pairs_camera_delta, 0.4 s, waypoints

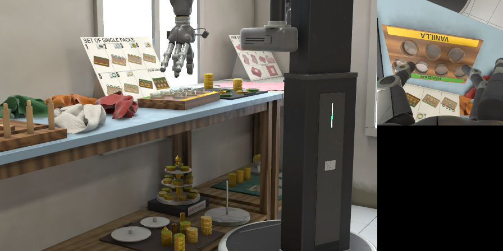R -21 -213 2067, 1 99 17, -36 16 -92, 115, tips 0 -73 176, 30 124 157, 0 65 178, -30 125 156. Base. Camera 277, -1 -99 -17

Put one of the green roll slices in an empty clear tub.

position x=+13 y=-11 z=+63 rotation rx=+0.1 ry=+30.7 rz=+5.3 grip=-30 thumb thumb_x=+0 thumb_y=+13 thumb_z=-1 index index_x=+0 index_y=+0 index_z=+0 middle middle_x=+0 middle_y=-19 middle_z=-2 ring ring_x=+0 ring_y=+1 ring_z=+0 | base forward=+0 left=+0 turn_left=+0.0
